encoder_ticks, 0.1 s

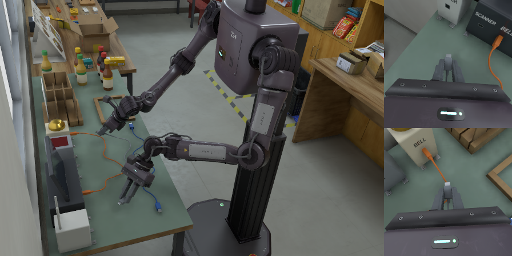R joints 16 27 -48 85 27 -68 -123, 562 -239 56, 53 -37 -77, -57 -82 1, 17. L joints 17 23 -53 85 32 -67 -130, 557 178 57, 56 30 -77, 48 -88 0, 17. Torso joints 852. Base. Camera 757 1118 1032, -34 -75 -57, -93 36 9
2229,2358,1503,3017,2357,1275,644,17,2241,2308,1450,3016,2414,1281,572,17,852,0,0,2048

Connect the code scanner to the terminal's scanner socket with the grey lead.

2215,2356,1534,3026,2272,1337,618,1,2210,2310,1535,3026,2275,1354,546,0,852,0,0,2048
